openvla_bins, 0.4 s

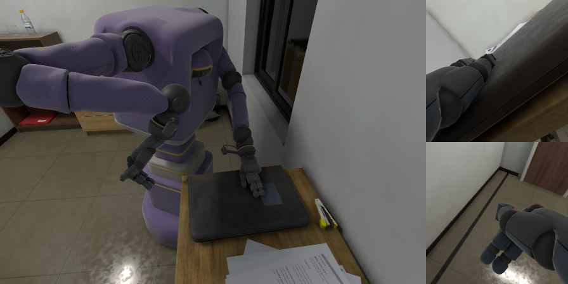R -150 95 499, 18 96 23, -98 17 6, 0, tips 44 84 67, 26 41 107, 7 41 107. L 131 165 752, 9 97 21, -18 -19 96, 26, tips 51 -88 63, 26 -130 84, 7 -130 84. Camera 569, -3 -79 -61

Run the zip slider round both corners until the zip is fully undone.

127 131 133 133 130 129 0 128 128 128 128 128 128 128 128 128 128 128 128 128 128 128 72 126 128 128 128 129 129 128 129 129
